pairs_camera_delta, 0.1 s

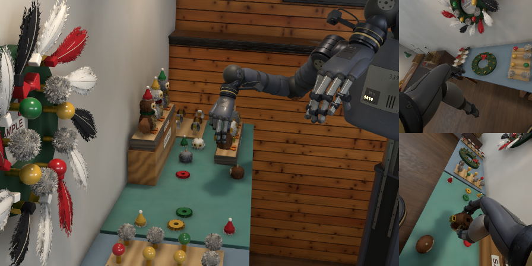R 85 14 1616, -5 93 37, -35 33 -88, 38, tips 15 18 124, 23 71 125, 6 70 125, -10 43 56, -22 42 51. L 265 -48 954, -5 93 37, 79 -19 59, 96, tips 15 12 123, 21 -106 124, 4 -106 125, -13 -107 122, -28 -104 102. Base. Camera 775, 5 -93 -37

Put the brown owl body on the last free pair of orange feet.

R: position x=+5 y=-22 z=+34 rotation rx=-0.4 ry=+15.4 rz=+6.0 grip=-15 thumb thumb_x=+1 thumb_y=+19 thumb_z=-4 index index_x=+0 index_y=-9 index_z=-2 middle middle_x=+0 middle_y=-9 middle_z=-3 ring ring_x=+0 ring_y=-1 ring_z=+0 little little_x=+1 little_y=-1 little_z=+1 | L: position x=+0 y=+0 z=+0 rotation rx=-0.1 ry=+0.0 rz=+0.0 | base forward=+0 left=+0 turn_left=+0.0
